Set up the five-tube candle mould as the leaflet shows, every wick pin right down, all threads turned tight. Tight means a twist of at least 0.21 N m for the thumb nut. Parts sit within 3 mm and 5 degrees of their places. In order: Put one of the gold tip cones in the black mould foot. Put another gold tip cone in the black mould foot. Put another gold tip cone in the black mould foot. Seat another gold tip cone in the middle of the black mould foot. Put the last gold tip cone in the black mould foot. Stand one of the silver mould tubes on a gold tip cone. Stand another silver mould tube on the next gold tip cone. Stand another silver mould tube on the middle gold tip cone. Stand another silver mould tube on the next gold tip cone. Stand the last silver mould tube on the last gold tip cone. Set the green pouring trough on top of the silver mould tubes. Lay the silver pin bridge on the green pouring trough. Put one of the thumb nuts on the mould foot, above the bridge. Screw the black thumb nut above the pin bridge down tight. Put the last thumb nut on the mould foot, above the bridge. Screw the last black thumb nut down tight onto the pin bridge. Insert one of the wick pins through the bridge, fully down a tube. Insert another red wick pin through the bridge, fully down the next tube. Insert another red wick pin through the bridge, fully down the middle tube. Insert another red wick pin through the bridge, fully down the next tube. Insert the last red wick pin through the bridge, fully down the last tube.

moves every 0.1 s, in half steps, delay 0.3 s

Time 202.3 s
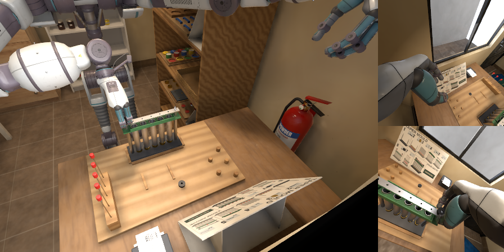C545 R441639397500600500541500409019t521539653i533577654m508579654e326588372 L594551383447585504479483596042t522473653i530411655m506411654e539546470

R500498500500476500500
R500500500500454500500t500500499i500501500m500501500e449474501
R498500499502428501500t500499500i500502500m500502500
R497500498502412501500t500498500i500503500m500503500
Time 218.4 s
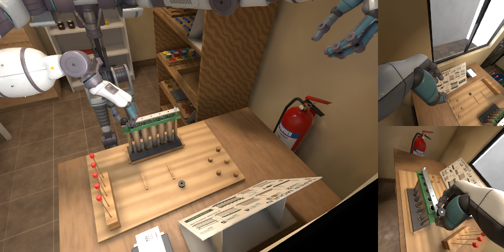C545 R441639397499600498597501477028t522533653i533581654m509583654e306588377 L594551383447585504479483596042t522473653i530411655m506411654e539545470

R498502499504428501500
R500500500503424502500
R502500501502426501500t500502500i500498500m501498500e550522491
R502502501502440501500t500504500i500495500m501495500
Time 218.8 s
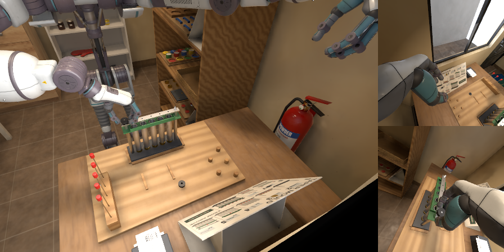C545 R441639397500600499595500531030t521533653i533583655m509584654e305579375 L594551383447585504479482596042t522473653i530411655m506411654e539545470

R500502500503460502500
Rt500499500i500495500m500495500
R500500500502502501500t500502500i500500499m499500500
R500500503500518500500t500508498i500497499m499498499
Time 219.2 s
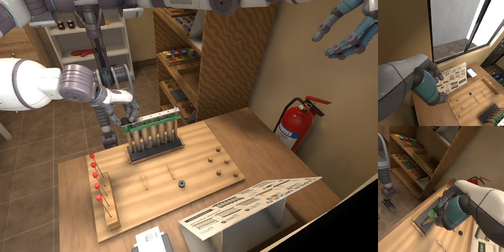C545 R441639397501600499570500571026t522534653i533580655m509581654e313582373 L594552383447585504479482596042t522473653i530411655m506411654e539546470

R499500502500534500500t501516496i499495498m499495497
R500500500500554500500t502518495i499493498m500494497
R502500501500570500500t502518495i499493498m500493497e454482508
R500498503498574499500t502516496m500494498e457492510
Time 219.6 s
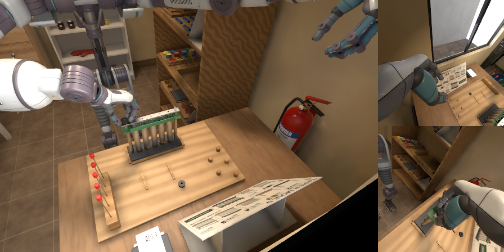C545 R441639397500600500573500568023t521535653i533577654m509578654e314583373 L594551383447585504479483596042t522473653i530411655m506411654e539545470

R500498503500574497500
R502500501500574497500
R502500501498574499500
R502498501498574499500
